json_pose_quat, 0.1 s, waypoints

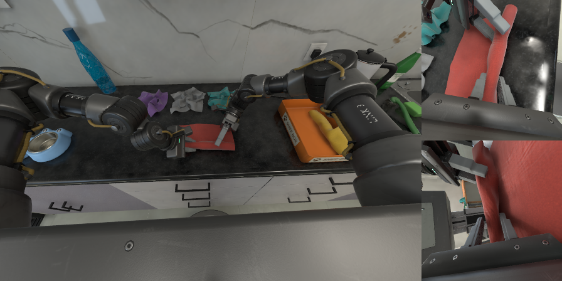R 438 -49 33, -75 50 -43, 50 0 -87, 36. L 432 57 31, 32 -50 -80, -93 1 -38, 26. Base. Head -3 56. Camera 120 -4 528, 56 -3 -83, -5 -100 0
{"right": {"position": [0.438, -0.049, 0.033], "rotation": [0.500, -0.684, -0.498, 0.183], "gripper": 0.036}, "left": {"position": [0.432, 0.057, 0.031], "rotation": [0.050, 0.633, -0.707, 0.310], "gripper": 0.026}, "base": [0.000, 0.000, 0.000], "head": [-0.054, 0.979]}

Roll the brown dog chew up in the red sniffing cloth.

{"right": {"position": [0.438, -0.049, 0.032], "rotation": [0.489, -0.689, -0.508, 0.169]}, "left": {"position": [0.433, 0.057, 0.031], "rotation": [0.053, 0.634, -0.707, 0.309], "gripper": 0.022}, "base": [0.000, 0.000, -0.001], "head": [-0.058, 0.978]}
